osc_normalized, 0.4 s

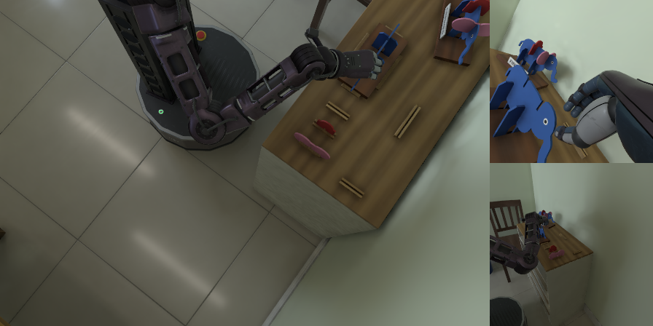R 539 -37 961, 29 32 -90, 81 42 41, 21, tips 12 22 105, 17 56 105, 3 56 105, -11 57 102, -23 58 92. Base. Camera 450 -574 1948, -7 19 -98, 91 41 1

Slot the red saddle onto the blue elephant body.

[-0.085, -0.235, -0.085, -0.333, -0.200, 0.225, 0.48, 0.000, 0.000, 0.000, 0.000, 0.000, 0.000, 0.000, 0.000, 0.000, 0.000, 0.000, 0.000, 0.000, 0.000, 0.000, 0.000, 0.000, 0.000]
